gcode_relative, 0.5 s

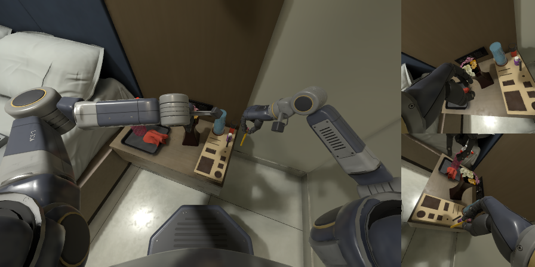R 459 -191 282, -2 0 -100, 62 78 -1, 0, tips 15 37 124, 24 52 125, 7 51 125, -10 41 61, -22 40 56. L 459 44 310, 2 1 -100, -100 0 -2, 19, tips 15 -30 124, 24 -64 125, 6 -64 125, -10 -40 66, -21 -39 60. Base. Head 0 54. Camera 106 -1 756, 58 0 -81, 0 -100 0

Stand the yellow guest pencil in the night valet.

T1 G91 G1 X31.7 Y51.0 Z-83.4 A0.4 B0.3 C7.7 S0.0
T2 G91 G1 X-30.6 Y91.5 Z63.3 A-0.3 B0.4 C-0.1 S18.4
